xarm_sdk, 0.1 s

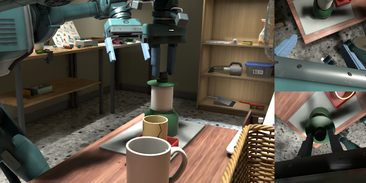R 530 13 179, 0 0 -100, -69 -72 0, 38. L 411 146 194, 32 -38 -87, -76 -65 0, 109. Camera 618 -770 318, -19 95 -24, 98 20 2
right.set_servo_cartesian([530.3, 12.7, 178.7, -179.9, 0.3, -43.6])
right.set_gripper_position(293)
left.set_servo_cartesian([410.7, 146.4, 194.3, -179.9, -29.7, -49.7])
left.set_gripper_position(844)

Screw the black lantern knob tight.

right.set_servo_cartesian([530.2, 12.8, 179.0, -180.0, 0.2, -13.7])
left.set_servo_cartesian([410.7, 146.4, 194.2, -179.9, -29.6, -49.7])
